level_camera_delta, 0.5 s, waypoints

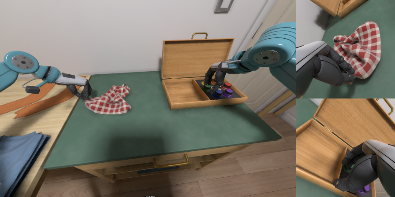R 271 267 345, 0 100 0, 6 0 100, 39, tips 15 21 124, 21 75 125, 4 75 125. L -303 334 350, 1 100 1, -81 1 -58, 0, tips 14 -36 125, 23 -47 125, 5 -48 125. Base. Head -7 45. Camera 394, 0 70 71, 100 0 0

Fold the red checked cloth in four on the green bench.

R377507492499484500498t500500500i501498500m500498500 L466502484499466500500t502484494i497509497m500504498 B500500500 E501500
